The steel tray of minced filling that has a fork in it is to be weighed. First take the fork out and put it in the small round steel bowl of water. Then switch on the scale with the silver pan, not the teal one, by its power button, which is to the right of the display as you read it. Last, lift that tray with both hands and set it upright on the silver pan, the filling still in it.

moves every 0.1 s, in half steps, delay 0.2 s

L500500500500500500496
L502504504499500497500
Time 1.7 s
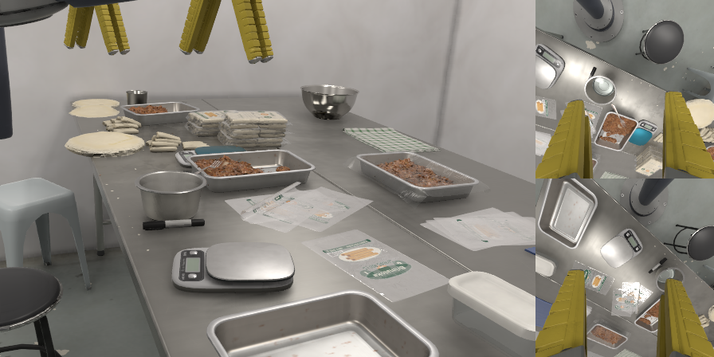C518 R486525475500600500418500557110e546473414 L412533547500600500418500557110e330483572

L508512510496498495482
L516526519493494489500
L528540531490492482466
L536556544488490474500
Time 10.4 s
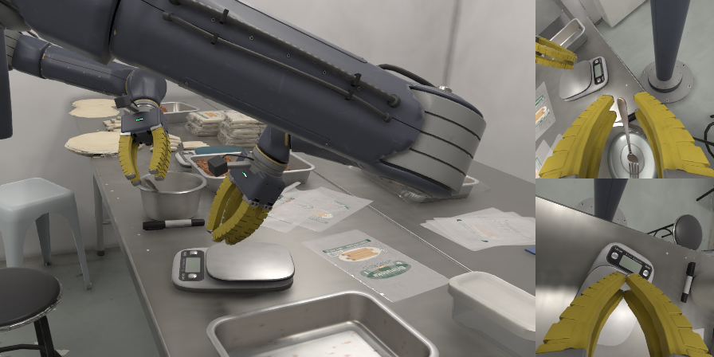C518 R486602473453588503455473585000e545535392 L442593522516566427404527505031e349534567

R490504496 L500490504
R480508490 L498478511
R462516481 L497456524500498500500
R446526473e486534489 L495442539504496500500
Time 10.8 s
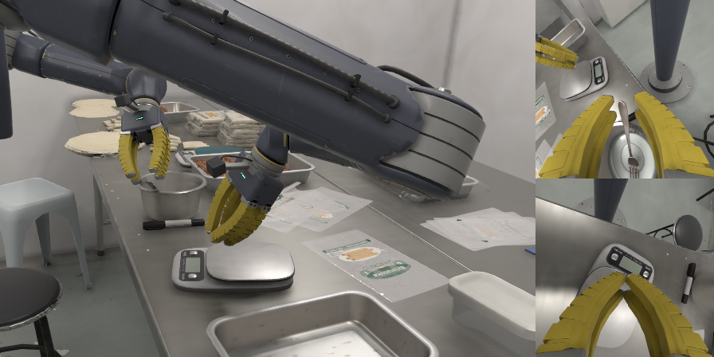C518 R485603472453588503455473585000e545535392 L442592523516567427404528505031e349534568

R439532469 L496446571513488501500
R445536471 L501468597524480503500
R464536482 L506492619533474504500
R480536490 L509512626537470504500
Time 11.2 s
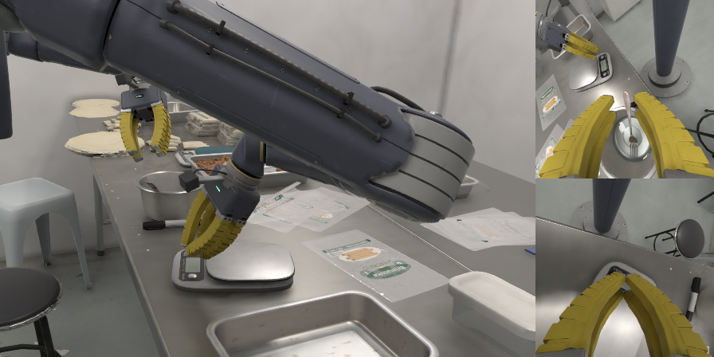C518 R474608467453588503455473585000e542541390 L442581534520571432404527500031e346527570

R495530497 L510522631538466503500
R498524499 L509524630538464503500
R500514500 L509522630539464501500
R500508500 L510522631540464499500
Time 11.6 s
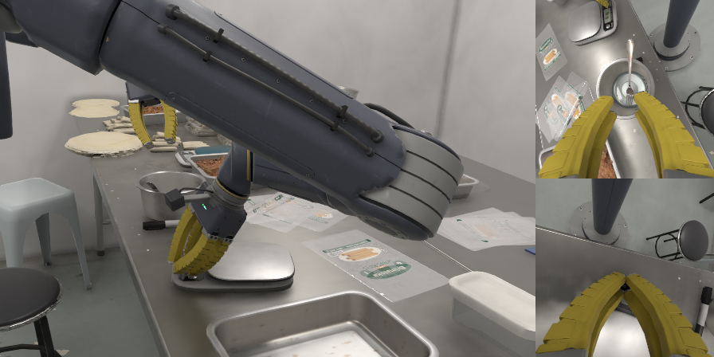C518 R471614465453588503455473585000e540546389 L443584560530586458404526486031e342520571

R502500501 L511522629539464498500
R502488501 L510522628540464496500
R507466504 L513528623538466495500
R514446508 L516538611534470495500
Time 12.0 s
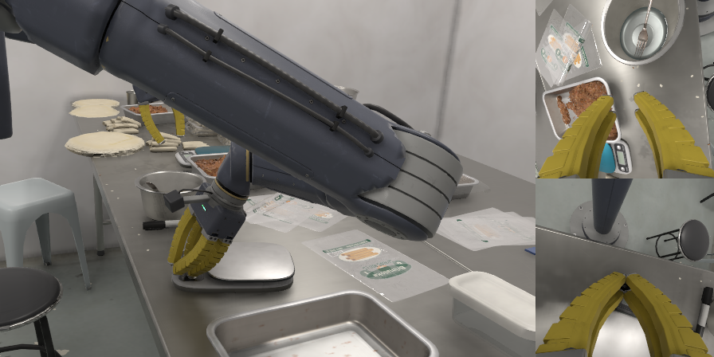C518 R471615465453588503455473585000e540546389 L445588586536593490410532470031e341518572

R535442519 L522552582524478496500
R555448529 L526560554515486498500
R561456531 L522552530
R553464528 L514536511
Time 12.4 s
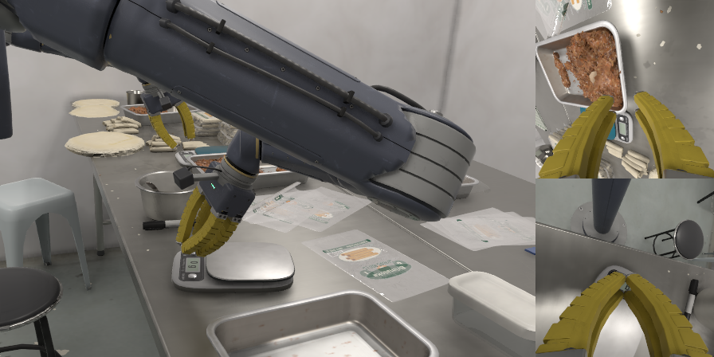C518 R475604468453588503455472585000e543541390 L449596607538591515417541461031e345522571

R537474520 L508518503
R525484513
hold
R503498502
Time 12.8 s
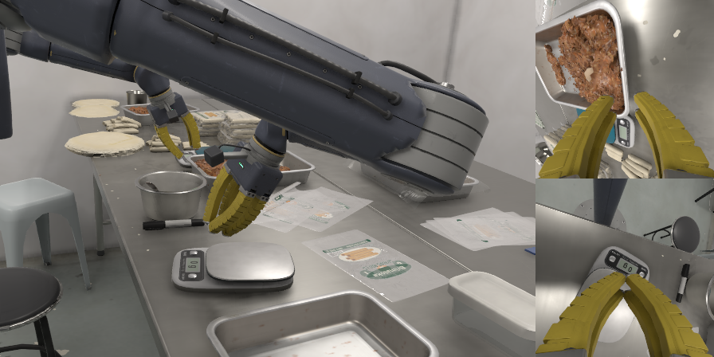C518 R485598473452588503455472585000e545534392 L451602610538591518418542461031e351526570

hold
hold
L502506501
L506514501
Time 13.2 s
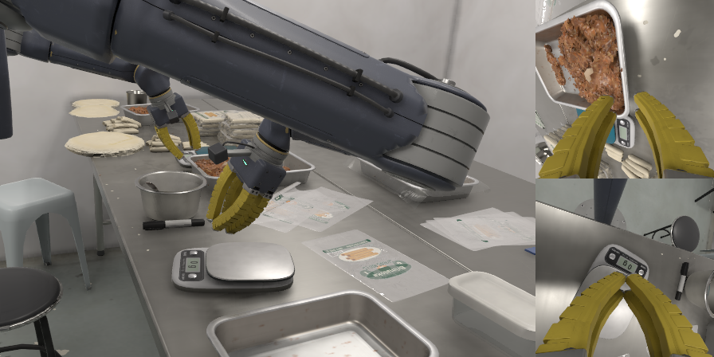C518 R486597473453588503455472585000e546533392 L451602610538591518418542461031e351526570

L512526503
L517534506
L518538509
L516536508
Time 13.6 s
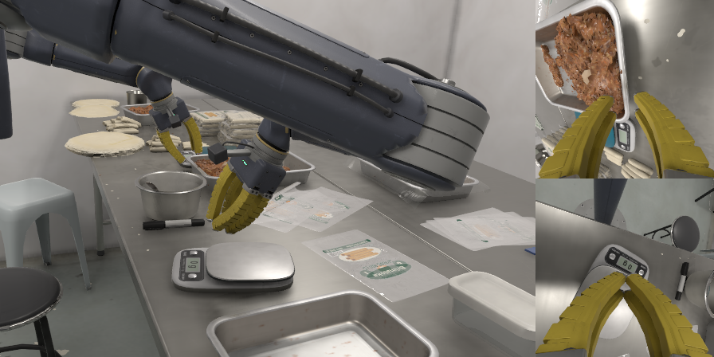C518 R486597473453588503455473585000e546533392 L453606610538591518418542461031e353528570

R500490500 L513530506
R502480508502502501510 L510520504500500500469
R503476533506506499507
R507480561509508496513 L502504501
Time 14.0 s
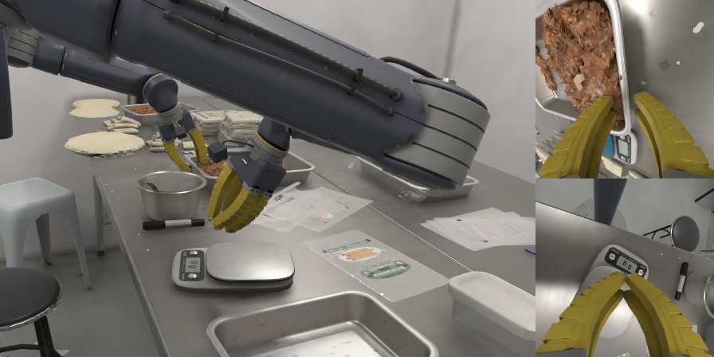C518 R486596473453588503455472585000e546533392 L456613611538591518418542461031e358532568

R509488592513512494500
R512498613518514494519
R513504623520516494500
R515504627520518494505
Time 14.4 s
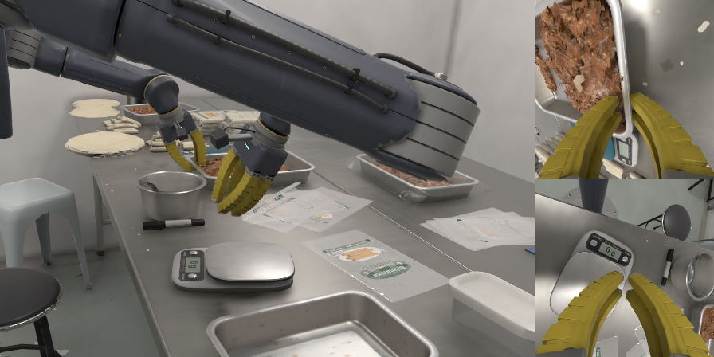C518 R488592488456589513460467586013e545533398 L457614612538591518418542461007e359533568

R515502627520518494500
R514502629521518492500
R514502626521518492500e466528566
R514504626521518492503 L502496501
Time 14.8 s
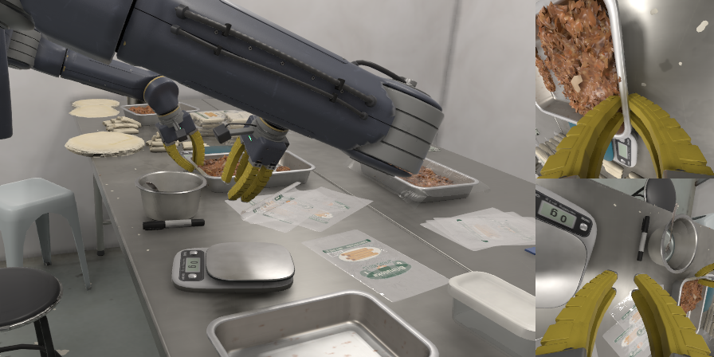C518 R491593514461587529468457585025e541536413 L456614611538591518418542461001e359533568

R514504629523518493500 L502490501499500502500
R514504629523518493500 L501484503498500503500
R514502626523518493500 L493478500498504503500
R514502626523518493500 L482476498498510503500
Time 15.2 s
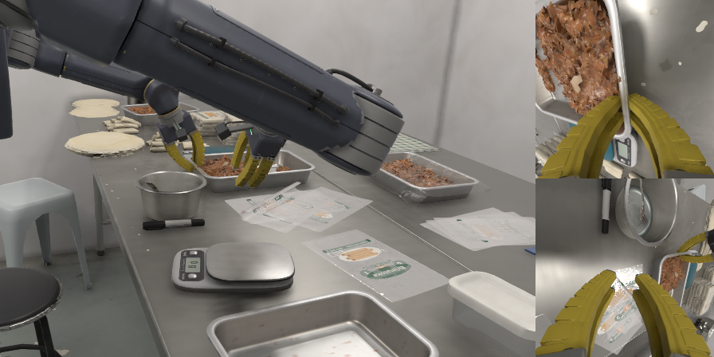C518 R494594540470584546476447581029e533541427 L456614611538591517418541461001e359533568

R511510620520516494500 L463484496500516504500
R507522610518514494500 L449490494499520502500
R500534592512510496500 L439488493499522502500
R493542571507508497500 L436488493499520502500
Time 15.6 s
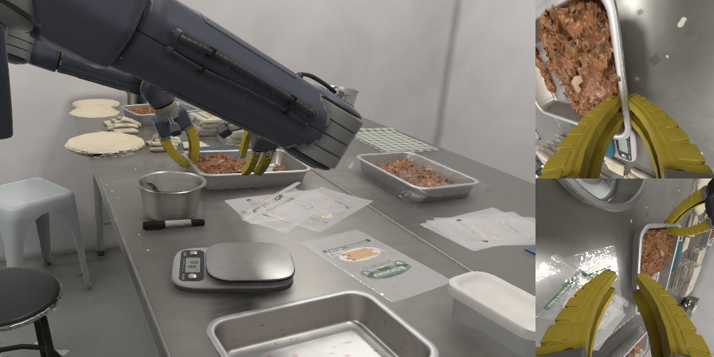C518 R496595565478577560482437576029e522544443 L452611611537592515414540467001e357530569

R493538545504504498500 L443490493499518502500
R496526526 L452494494499514502500
R500514512 L465494495499512502500
L476494497499508502500
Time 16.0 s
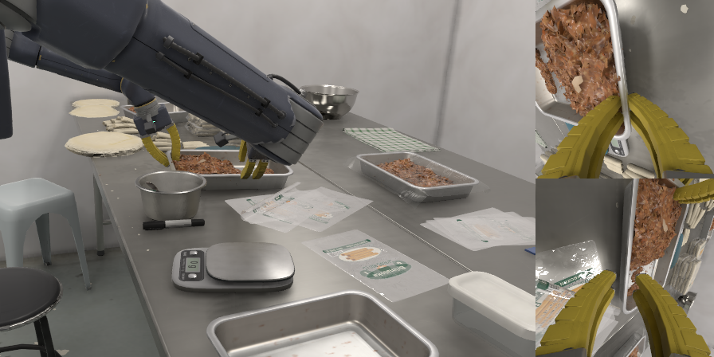C518 R495603578482575563484434574029e510546455 L440611610538592510411540478001e345528569

hold
L496492500499504502500
hold
hold
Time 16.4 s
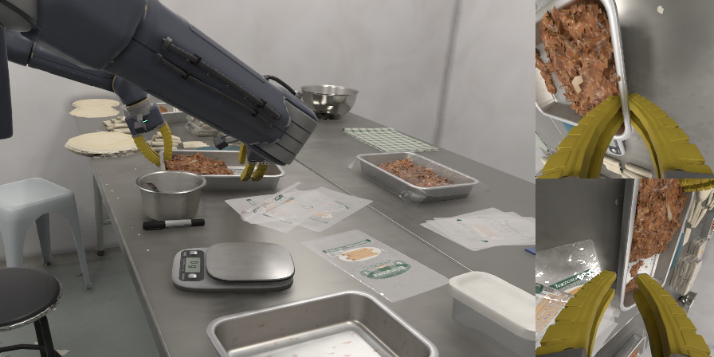C518 R495604579482575564484434573029e508547456 L436611610539592508410539481001e340528569

R500504504
R498512511
R496520518
R491526525
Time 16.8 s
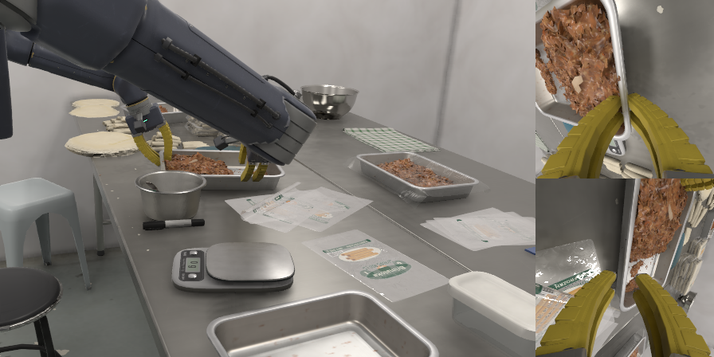C518 R495604580482575564484434573029e507547457 L436611610538592508410539482001e340527569

R492530528
R492530528
R495524523
R495516516
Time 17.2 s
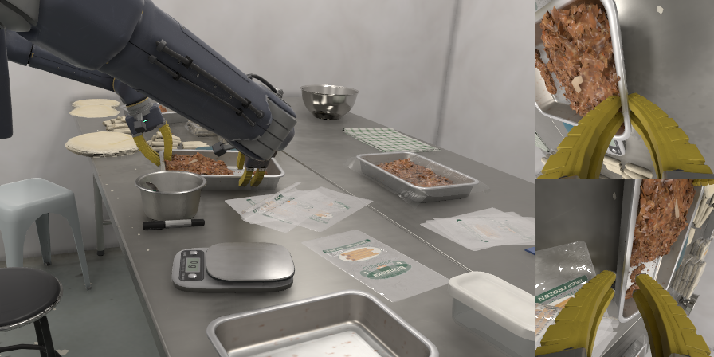C518 R493610585482575564484434573029e500547462 L436611610538592508410539482001e340527569

R499508506
hold
R500500500
R499500502500500500470
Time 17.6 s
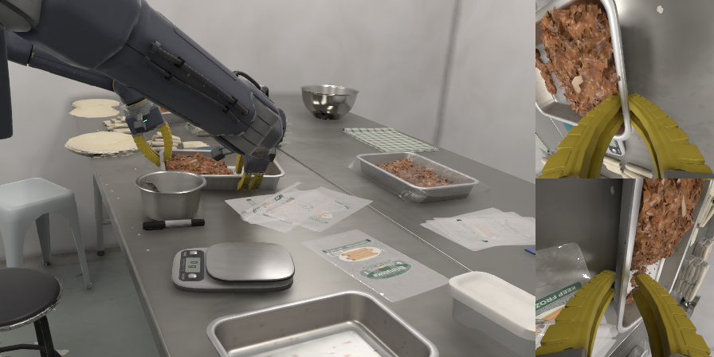C518 R493613588482575564484434573029e493547467 L436611610538592508410539482001e340527569

hold
hold
hold
hold
